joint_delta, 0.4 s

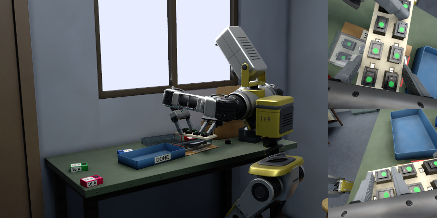R joints 99 48 -112 133 -84 21 -15, 306 14 114, 0 82 -58, 100 1 1, 36. L joints 95 3 -101 57 -57 101 54, 438 0 100, -47 0 -88, 0 100 0, 83. Torso joints 334. Base. Camera -844 1604 557, 66 -73 -16, -75 -67 -3

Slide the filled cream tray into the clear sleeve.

R549510536512576534494540 L501500501499502503500493 T499 B500500500
